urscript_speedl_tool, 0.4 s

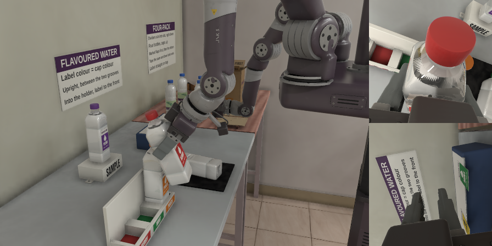R 55 406 1439, -95 0 32, 0 100 1, 24. L -59 319 756, -58 77 27, 20 -18 96, 59. Base. Camera 544, -1 32 95, 100 2 0

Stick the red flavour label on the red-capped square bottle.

speedl(in_tool([-0.001, 0.000, 0.000, 0.00, 0.00, 0.00]), a=5) # right
rq_move(190) # right
speedl(in_tool([0.037, -0.195, 0.094, 0.02, 0.52, 0.29]), a=5) # left
rq_move(111) # left
set_base([0.000, 0.000, 0.000])
